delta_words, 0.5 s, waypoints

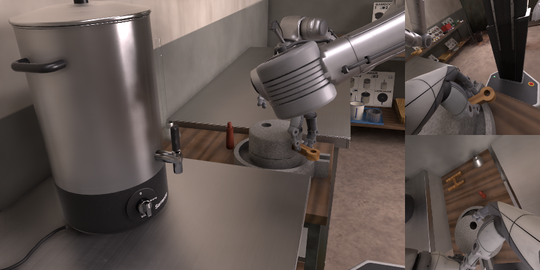R 204 353 1052, -6 44 -90, -53 75 40, 104, tips 9 -10 133, 25 113 135, 7 113 136, -11 43 72. L 262 467 904, 4 99 -14, -82 -4 -56, 20, tips 15 -31 133, 26 -68 135, 7 -68 135, -11 -46 60. Base. Camera 1366, -2 42 91, 100 5 0

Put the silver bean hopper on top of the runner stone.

R right 0 close 1t500500500i500500500m500500500r500500500 L right 1 up 47 near 1 open 27t498512500i500486500m500486500r500503510 B500500500
